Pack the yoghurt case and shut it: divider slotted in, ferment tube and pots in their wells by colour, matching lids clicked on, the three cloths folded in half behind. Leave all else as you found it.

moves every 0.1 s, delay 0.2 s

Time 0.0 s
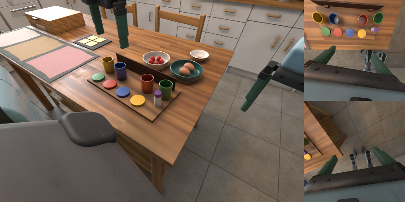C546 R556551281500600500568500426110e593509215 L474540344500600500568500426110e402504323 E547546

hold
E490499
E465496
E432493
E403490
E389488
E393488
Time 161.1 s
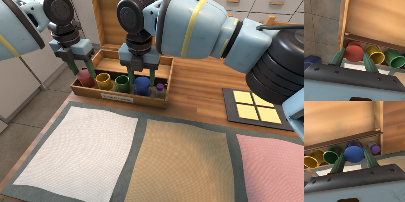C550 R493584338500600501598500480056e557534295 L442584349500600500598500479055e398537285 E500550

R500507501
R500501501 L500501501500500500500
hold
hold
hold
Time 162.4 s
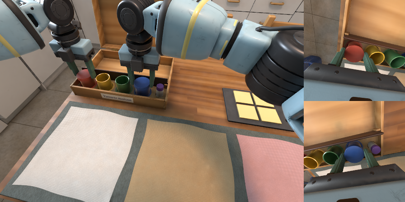C550 R493584338500600501598500480056e557534295 L442584349500600501598500479055e398537285 E500550

hold
R500512501
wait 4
R500509500
R500506500 L499500501
R500504500 L499499501
R500502500 L500498501
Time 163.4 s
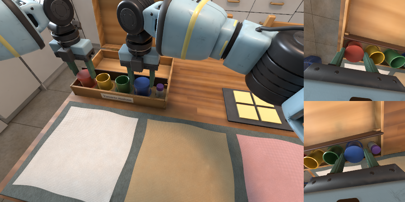C550 R493584338500600501598500480056e557534294 L442584349500600501598500479055e398537285 E500550

hold
hold
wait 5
R500499500
R500498500 L500502501
hold
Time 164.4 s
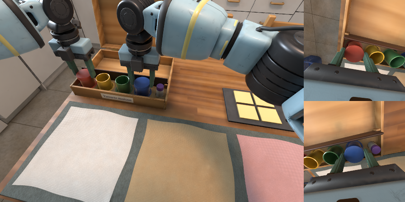C550 R493584338500600501598500480056e557534294 L442584349500600500598500479055e399536285 E500550

R499499500
hold
R500499501
hold
hold
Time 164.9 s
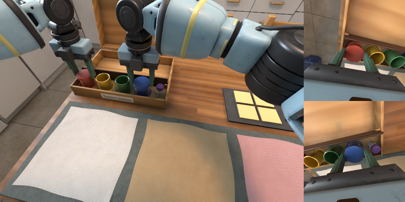C550 R493584338500600500598500480056e557534294 L442584349500600500598500479055e399537285 E500550

hold
R500501500
R500502500
R500503500
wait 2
R500501500500500500510 L500500500500500500511
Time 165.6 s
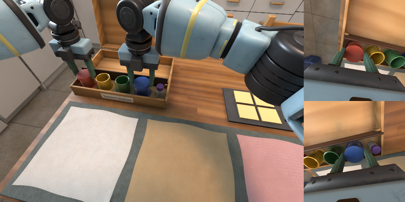C550 R493584338500600500598500480056e557535294 L442584349500600500598500479055e399537285 E500550

hold
hold
hold
hold
hold
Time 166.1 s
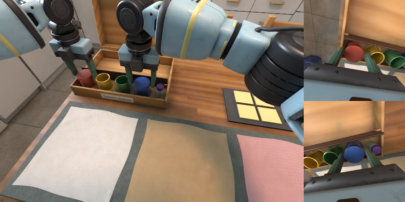C550 R493585338500600500598500480066e557535294 L442584349500600500598500479066e399537285 E500550

R500488500 L500488500
R501476499 L501475499
R505470496 L505469494500499500500
R511472492500499500500 L510472487500498500500
R522481485500497500500e529487500 L519482477500497500500
R531491478500496500500e541494500 L526493469500495500500
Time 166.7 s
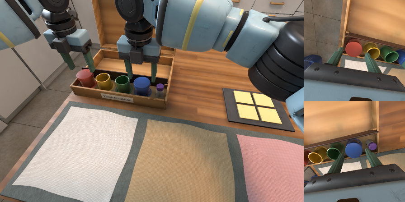C550 R494575337500600501598500481066e559529294 L443574348500600500598500480066e399532285 E500550

R535497475499495500500e545501498 L530499464500494500500e494497496
R537500474499495500503e546503495 L531500463499494500503
R537500473499495500500 L531501463499494500500
R538501472499495500500 L533504463499494500500
R538504474499495499500 L533507465499494499500
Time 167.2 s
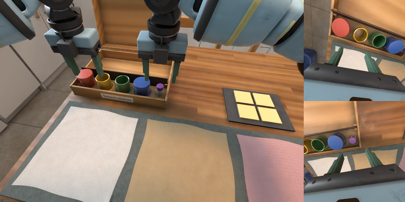C550 R510570326500600501599501488069e579528293 L456570332500600501599501489067e397530283 E500550

R539507477499494499500 L534509467499494499500
R539510479499494500500 L535511468499494500500
R539513480499494500500e541508480 L535512468500495500500
R540514480499493500500e538506478 L535512468500495500500
R539513480499493500500 L534511469499495500500
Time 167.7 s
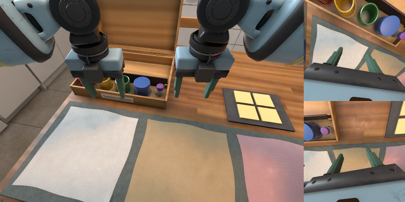C550 R533574311500600500600500499069e606532283 L476575311500600501600500501069e404532287 E500550

R539513481500494500500 L534512469499495500500
R537513482500494499500 L533512470500495500500e528501509
R529510485500495499500 L526509476500496500500e524500507
R519506490499497500500 L517505484500497500500e514499504
R509503496 L508503492
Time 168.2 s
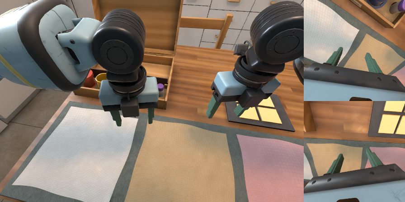C550 R553581301500600500599500512069e624537269 L494581294500600501599500511069e418533292 E500550

hold
hold
hold
hold
B500499499
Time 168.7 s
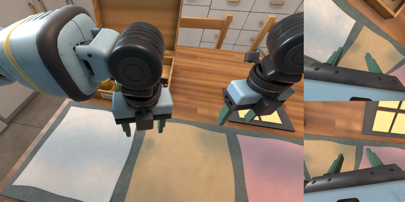C550 R557582299500600500599500513069e626537267 L497582291500600501599500513069e420533293 E500550

B500497499
B499494498
B499491496
B499488495
B499486494
B498484493
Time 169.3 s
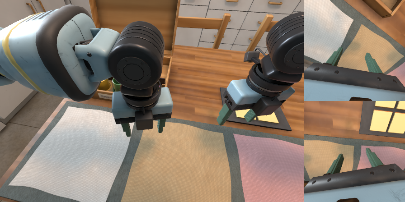C550 R557582299500600500599500513069e627537267 L498582291500600501599500513069e421533293 E500550

B498482492
B498480492
B498478491
B497475490
B497473489
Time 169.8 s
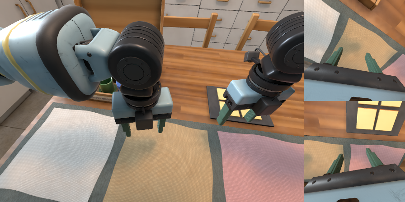C550 R557582299500600500599500513069e626537267 L497582291500600501599500513069e420533293 E500550

B497472488
B497471487
B497468486
B497467486
B496465485
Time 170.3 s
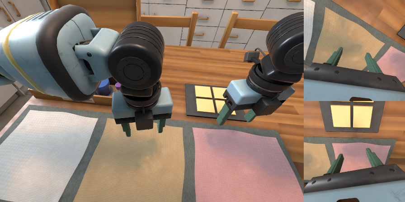C550 R557582299500600500599500513069e629537266 L498582291500600501599500512069e423533293 E500550

B496464485
B496463484
B496463484
B496462484
B495461484
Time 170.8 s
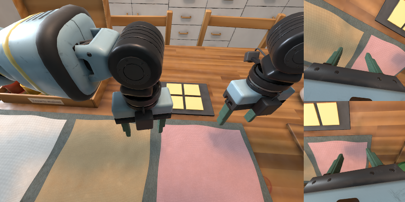C550 R557582299500600500599500513069e629537266 L497582291500600501599500513069e423533293 E500550

B495460483
B496460483
B496460483
B496461483
B495461483
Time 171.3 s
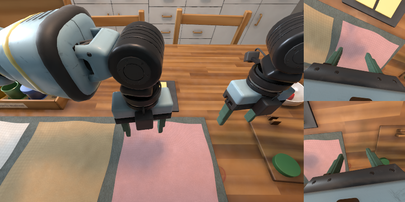C550 R557582299500600500599500513069e629537266 L497582291500600501599500513069e423533293 E500550

B495461483
B496461483
B496462484
B496463485
B496464485
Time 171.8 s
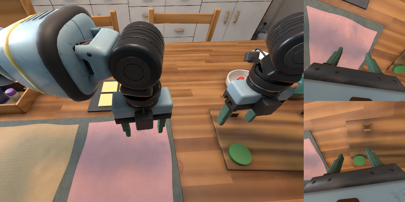C550 R557582299500600500599500513069e626537267 L497582291500600501599500513069e420533293 E500550

B496465485
B496466485
B497467486
B497469487
B497471488
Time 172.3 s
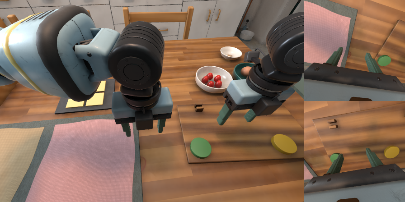C550 R557582299500600500599500513069e626537267 L497582291500600501599500513069e420533293 E500550

B497473488
B497474489
B498477490
R500500500 B498479491
B498481492
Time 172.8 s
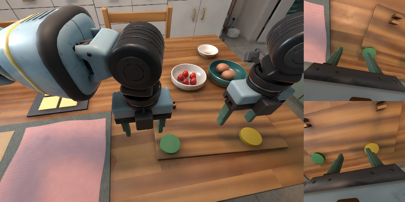C550 R557582299500600500599500513069e628537267 L497582291500600501599500513069e421533293 E500550

B498483493
B498485494
B499488495
B499490496
B499493496
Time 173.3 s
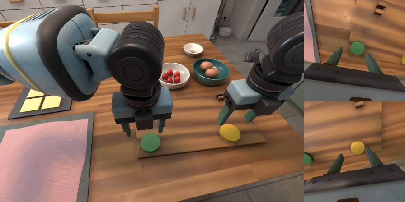C550 R557582299500600500599500513069e626537267 L497582291500600501599500513069e420533293 E500550

B500495498
hold
hold
hold
hold
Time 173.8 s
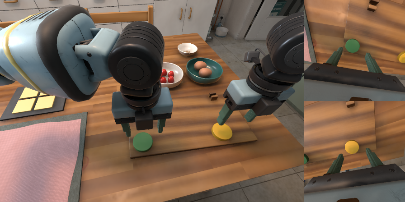C550 R557582299500600500599500513069e626537267 L497582291500600501599500513069e420533292 E500550

hold
hold
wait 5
R499504500 L499504499
R497509499 L498509499
R496514498500499500500 L498514498
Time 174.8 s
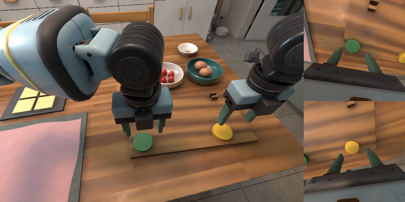C550 R557582299500600500599500513069e626537267 L497582291500600501599500513069e420533293 E500550

R495517499 L498516498500499500500
R496518499 L497517499
R497518499 L498517499
R498518499500499500500 L499517500
R499518500 L500517500
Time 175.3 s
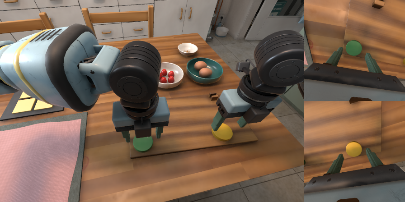C550 R555590299500600500599500514069e625542268 L496590290500600501599500513069e419538292 E500550

R500513500 L500514500
R501509500 L500509500
hold
R500501500
hold
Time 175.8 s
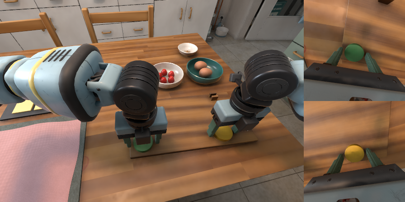C550 R555598298500600500599500515069e625545268 L496597290500600500599500513069e418542292 E500550

hold
R500500500500500500460 L500500500499500500460
R500500500500500500460 L500500500499500500460
R500500500500500500460 L500500500500500500460
R500500500500500500490 L500500500500500500490
R500500500500500500490 L500500500500500500490
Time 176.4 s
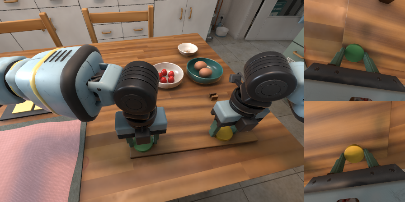C550 R554598298500600500599500515056e625545268 L496597290500600500599500513056e418542292 E500550

R500500500500500500490 L500500500500500500490
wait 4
R500492500 L500490500
R500482500 L500480500
R500475500e499486502 L501473503e500482500
R500473501500501500500e500484501 L502471508500502500500
R501476504500505500500 L506476518500506500500
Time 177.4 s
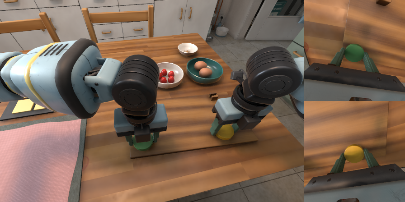C550 R555593298500600500599500515056e625542268 L496592290500600500599500513056e418538292 E500550

R503481506500509500500 L509484527500509500500
R503485508500511500500 L510488532500511500500
R504487509500512500500 L510489535500512499500
R504489509500512499500 L510490535501512499500
R503489510500512500500 L511490536501512500500
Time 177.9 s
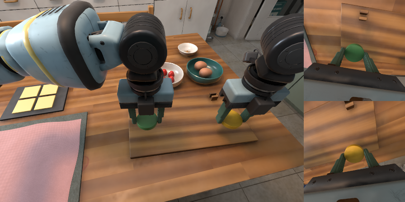C550 R555582301500600500600500503056e625537269 L499582301500600499600500501056e423534293 E500550

R503489510500512500500 L511490535501512500500
R504489509500512500500 L511490535501512500500e521492501
R504488509501512500500 L511490536501512500500e523491500
R504488509501512500500 L511490535501511499500e525492500
R503489510500512500500 L511490535501511499500
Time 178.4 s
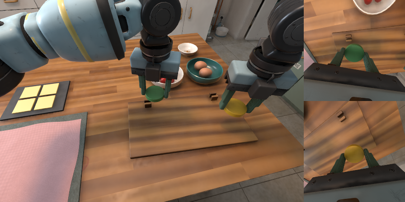C550 R558575307500600500598500478056e624534270 L506576322500600499597500476056e436530294 E500550

R503490509500512500500 L510490534501511500500
R503492507500509500500 L508492527501509500500
R502494505500506500500 L505495517501506500500
L502497509501503500500
hold
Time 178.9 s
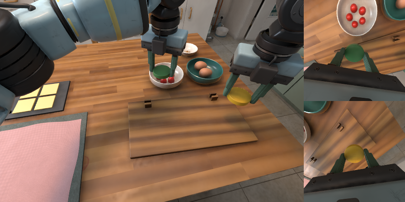C550 R559570311500600500591500459056e623532271 L511571339500600499591500458056e450528293 E500550

hold
hold
hold
B501502502
B501505504
B502508505
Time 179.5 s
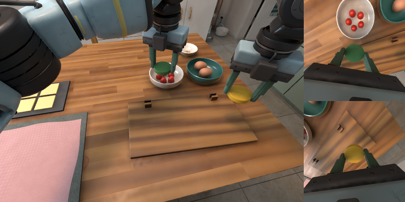C550 R559570312500600500591500458056e622532271 L511571340500600500590500457056e450527293 E500550

B502511507
B503513509
B503515510
B504517511
B504520513
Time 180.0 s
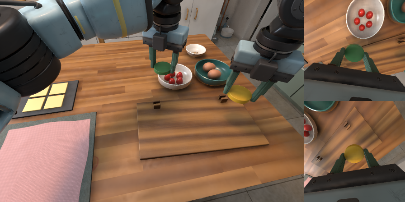C550 R559570311500600500591500458056e622532271 L511571340500600500590500457056e451527293 E500550

B505522516
B505524517
B506526518
B506528519
B507530521
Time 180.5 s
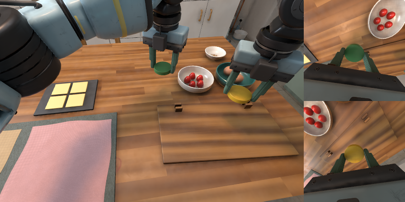C550 R559570311500600500591500458056e622532271 L511571340500600500590500457056e451527293 E500550

B507531522
B507533523
B507534523
B507536524
B508536525
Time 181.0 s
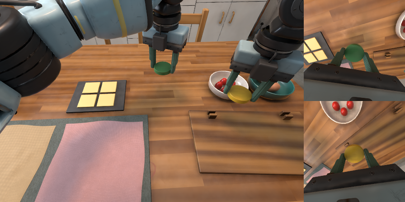C550 R559570311500600500591500458056e625532269 L511571340500600500590500457056e453527293 E500550

B508538526
B508539527
L500500500 B508539527
B508539528
R501500500 B508540528
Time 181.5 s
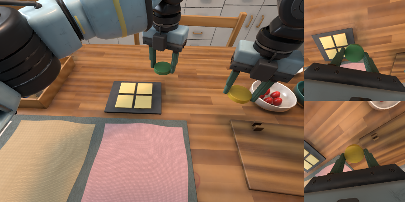C550 R559570311500600500591500458056e623532271 L511571340500600500590500457056e451527293 E500550

B509541528
B509540527
B508539527
B508540527
B508539527
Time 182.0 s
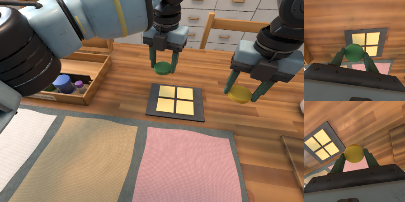C550 R559570311500600500591500458056e623532270 L511571340500600500590500457056e451527293 E500550

B508538526
B508537526
B508536525
B508535525
B507534524
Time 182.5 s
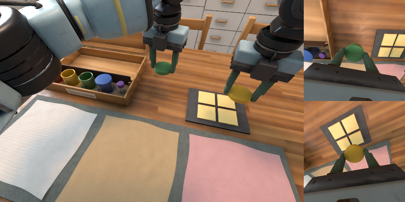C550 R559570311500600500591500458056e623532271 L511571340500600500590500457056e451528293 E500550

B507533523
B507531521
B506529519
B506527518
B505525518
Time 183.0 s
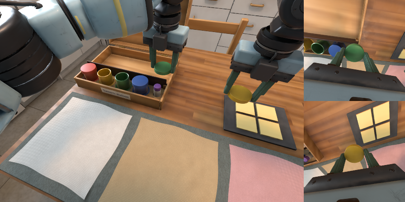C550 R560570311500600500591500458056e625532269 L511571340500600500590500457056e453527293 E500550

B505523517
B505521515
B504519513
B504517511
B503514509
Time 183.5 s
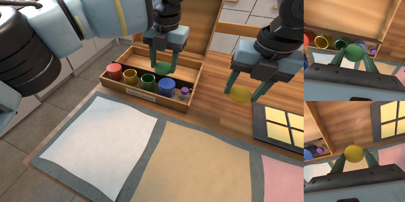C550 R559570311500600500591500458056e624532270 L511571340500600500590500457056e452527293 E500550

B503512508
B502509507
B501506505
B501504503
hold
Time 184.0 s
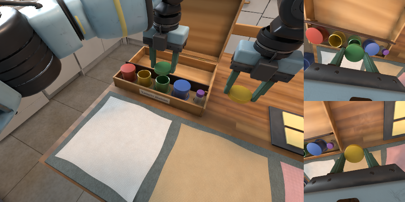C550 R560570311500600500591500458056e623532270 L512571340500600500590500457056e451527293 E500550

hold
hold
hold
hold
hold
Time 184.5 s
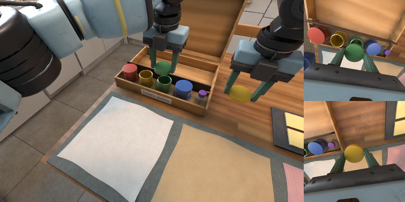C550 R559570311500600500591500458056e623532271 L511571340500600500590500457056e451528293 E500550

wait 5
L502504501
L503508502
L505512502500501500500
L505514503
L504515502500501500500
L501515501
